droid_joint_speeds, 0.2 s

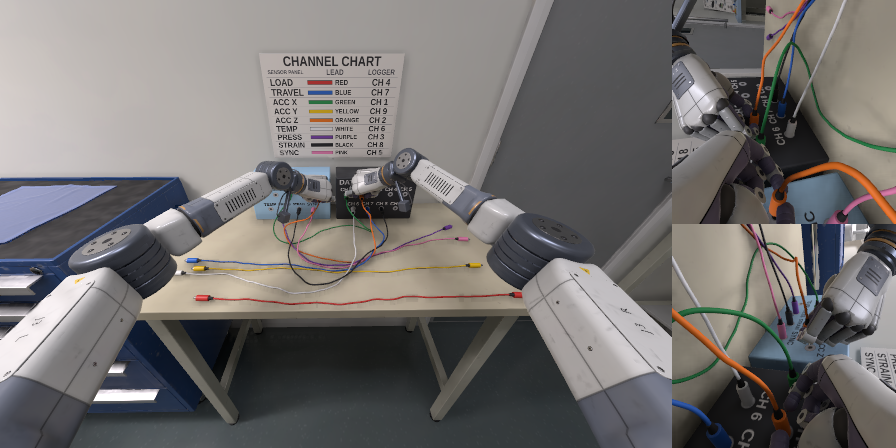R joints 90 17 -80 41 111 -48 -94, 820 -83 97, 70 4 -71, -5 100 0, 9, tips 18 30 106, 18 65 108, 7 43 74, -10 41 66, -21 39 63. L joints 87 20 -78 57 91 -41 -72, 801 52 90, 74 3 -67, -4 100 0, 2, tips 17 -34 107, 19 -56 107, 7 -45 62, -11 -44 55, -22 -42 50. Torso joints 558. Base. Head 0 34. Camera 138 -1 439, 83 0 -55, 0 -100 0

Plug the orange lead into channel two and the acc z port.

[0.00, 0.00, 0.00, 0.00, 0.00, 0.00, 0.00, 0.90, 0.000, 0.000, 0.000, 0.000, 0.000, 0.000, 0.000, 0.000, 0.000, 0.000, 0.000, 0.000, 0.001, 0.007, -0.009, 0.00, -0.01, 0.00, -0.01, 0.00, 0.00, 0.00, 1.00, 0.000, 0.000, 0.000, 0.000, 0.000, 0.000, 0.000, 0.000, 0.000, 0.000, 0.000, 0.000, 0.000, 0.000, 0.000, 0.000, 0.000, 0.000, 0.00, 0.00, 0.00]
